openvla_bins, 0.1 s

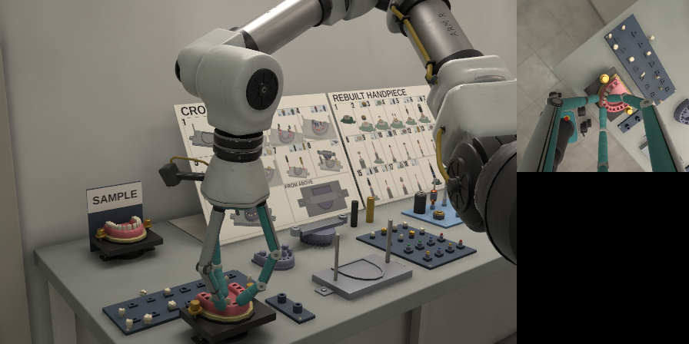R -40 167 743, -7 93 36, 52 -27 81, 18, tips 0 -15 200, 13 8 200, -14 8 199. Base. Camera 417, 1 -97 -25

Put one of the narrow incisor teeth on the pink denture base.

127 124 129 127 132 130 31 128 128 128 128 128 128 128 128 128 128 128 128
